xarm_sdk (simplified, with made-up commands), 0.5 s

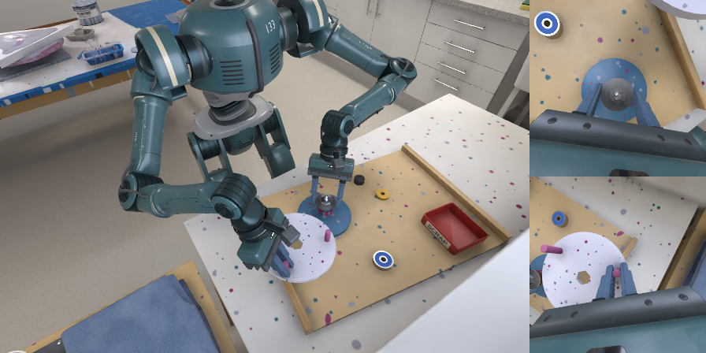R 561 -197 153, 34 25 -91, 58 -82 -1, 12. L 428 24 81, 27 -31 -91, -75 -66 0, 55. Base. Camera 809 -357 722, -62 33 -72, 52 85 -6
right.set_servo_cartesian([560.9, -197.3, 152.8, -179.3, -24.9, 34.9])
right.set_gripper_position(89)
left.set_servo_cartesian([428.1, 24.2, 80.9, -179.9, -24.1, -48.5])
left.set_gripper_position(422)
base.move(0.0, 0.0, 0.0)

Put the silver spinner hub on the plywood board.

right.set_servo_cartesian([560.3, -197.3, 153.9, -179.1, -25.0, 34.8])
right.set_gripper_position(0)
left.set_servo_cartesian([428.9, 25.4, 125.7, -180.0, -24.2, -48.5])
left.set_gripper_position(337)
base.move(-0.2, 0.0, 0.0)
